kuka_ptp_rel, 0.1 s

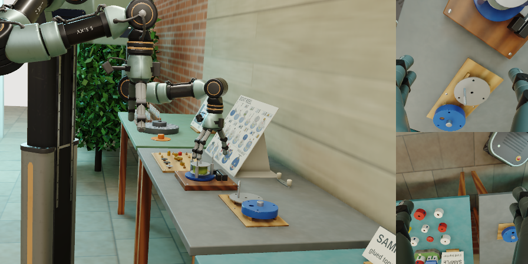R joints 0 54 125 59 -108 -91, 385 -372 348, 2 0 -100, -50 87 -1, 126, tips 0 -75 146, 12 74 147, -12 74 147. L joints -5 0 106 0 -101 -118, 391 236 153, 0 0 -100, 47 88 0, 126, tips 0 72 145, 12 -71 147, -12 -71 147. Torso joints 930. Base. Camera 841 -1343 519, -30 94 -18, 95 32 7

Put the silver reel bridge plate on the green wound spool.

R: PTP_REL {A1 -0.21, A2 0.07, A3 0.99, A4 0.02, A5 -0.26, A6 0.80}
L: PTP_REL {A1 -0.51, A2 0.67, A3 0.55, A4 0.83, A5 0.12, A6 0.24}
L: GRIP(125.5)
SET_base({forward 1.7, left -2.6, turn_left -0.20})
